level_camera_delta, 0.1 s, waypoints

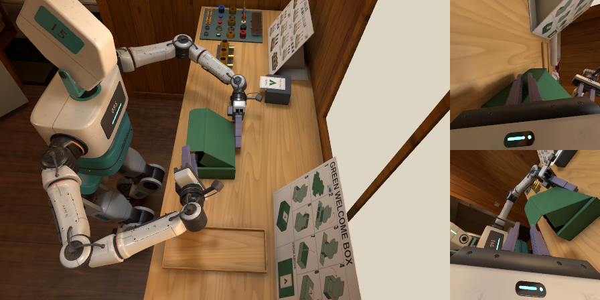R -98 824 575, -14 25 96, 39 90 -18, 30. L 76 983 729, -1 46 -89, -1 -89 -46, 14. Base. Camera 1029, 2 81 58, 100 -2 0

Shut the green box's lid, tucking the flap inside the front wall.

R496472499477487481503 L500500500500500499501 B500500500
